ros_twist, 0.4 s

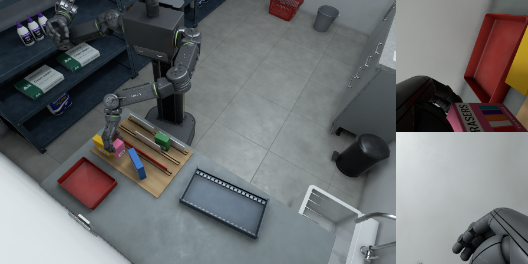R 445 -207 517, 56 80 -20, 81 -48 33, 17, tips 13 24 104, 18 54 106, 3 54 105, -10 55 102, -23 57 92. L 658 56 165, 17 47 -87, -94 34 0, 47, tips 13 -9 105, 17 -68 105, 3 -68 105, -11 -68 102, -23 -64 92. Base. Camera 1096 519 1121, -55 -12 -83, -30 95 6

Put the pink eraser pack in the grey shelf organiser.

right_twist: {linear: {x: 0.000, y: 0.000, z: 0.000}, angular: {x: 0.00, y: 0.00, z: 0.00}}
right_gripper: {position: 0.017}
right_thumb: {thumb_x: 0.000, thumb_y: 0.000, thumb_z: 0.000}
right_index: {index_x: 0.000, index_y: 0.000, index_z: 0.000}
right_middle: {middle_x: 0.000, middle_y: 0.000, middle_z: 0.000}
right_ring: {ring_x: 0.000, ring_y: 0.000, ring_z: 0.000}
right_little: {little_x: 0.000, little_y: 0.000, little_z: 0.000}
left_twist: {linear: {x: -0.033, y: 0.010, z: 0.022}, angular: {x: 0.00, y: 0.00, z: 0.00}}
left_gripper: {position: 0.032}
left_thumb: {thumb_x: 0.000, thumb_y: 0.000, thumb_z: 0.000}
left_index: {index_x: 0.000, index_y: 0.000, index_z: 0.000}
left_middle: {middle_x: 0.000, middle_y: 0.000, middle_z: 0.000}
left_ring: {ring_x: 0.000, ring_y: 0.000, ring_z: 0.000}
left_little: {little_x: 0.000, little_y: 0.000, little_z: 0.000}
cmd_vel: {linear: {x: 0.000, y: 0.000}, angular: {z: 0.000}}
